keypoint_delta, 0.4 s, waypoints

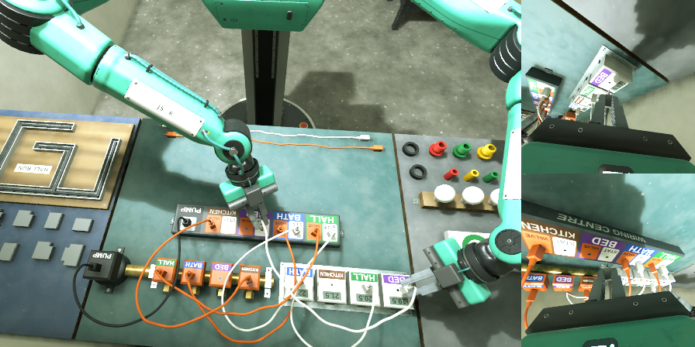R -5 664 204, 24 82 -52, 90 0 43, 12. L 305 656 61, -54 81 -21, 35 -1 -94, 12. Base. Camera 747, 0 90 44, 100 0 0

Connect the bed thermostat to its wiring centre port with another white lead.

R500503500510500506489500495 L500503500497501511505501489 B500500500
